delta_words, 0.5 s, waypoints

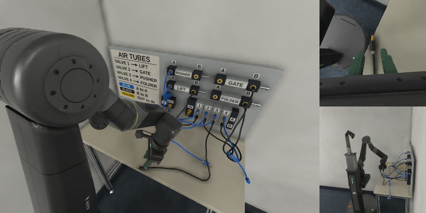R -59 552 335, -42 91 -2, -6 0 100, 32. Base. Head -63 37. Camera 1417, 0 60 80, 100 0 0

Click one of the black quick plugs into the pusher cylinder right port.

R left 8 down 13 near 2 cw 1 B500500500 E501500
